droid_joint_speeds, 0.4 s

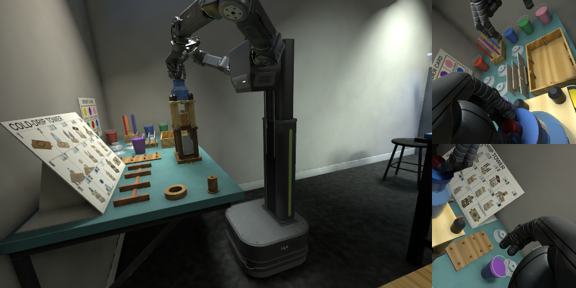R joints 128 60 -104 131 88 -67 50, 429 -149 1153, 0 0 -100, 91 41 0, 64, tips 13 1 105, 20 78 106, 5 78 105, -8 33 56, -18 33 50. L joints 117 41 -101 113 109 -52 5, 452 31 1137, -1 0 -100, -41 91 0, 11, tips 13 -27 105, 20 -51 105, 6 -51 106, -8 -36 47, -18 -35 42. Torso joints 742. Base. Camera 569 1002 1032, -27 -93 -24, -95 29 -7

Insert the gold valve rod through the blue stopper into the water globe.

[0.00, 0.00, 0.00, 0.00, 0.00, 0.00, 0.00, 0.20, 0.000, 0.000, 0.000, 0.000, 0.000, 0.000, 0.000, 0.000, 0.000, 0.000, 0.000, 0.000, 0.000, 0.000, 0.000, 0.00, 0.01, 0.00, 0.00, 0.00, 0.00, 0.00, 1.00, -0.001, 0.005, 0.003, 0.000, 0.000, 0.000, 0.000, -0.002, 0.002, 0.000, 0.000, 0.000, 0.000, 0.000, 0.000, 0.000, 0.000, 0.000, 0.000]
